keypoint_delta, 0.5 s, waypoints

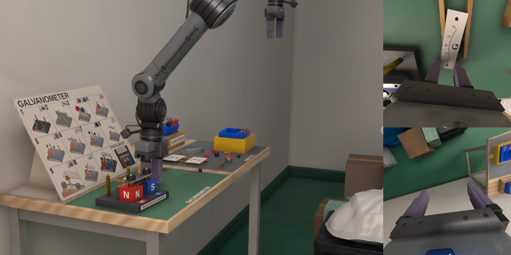R 362 25 2382, 0 100 0, -50 0 -87, 94. L -112 433 1504, 0 100 0, 60 0 80, 33. Base. Camera 452, 0 18 98, 100 -1 0

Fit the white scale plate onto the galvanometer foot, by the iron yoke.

R500500500 L499471500481499473521500527 B500500500
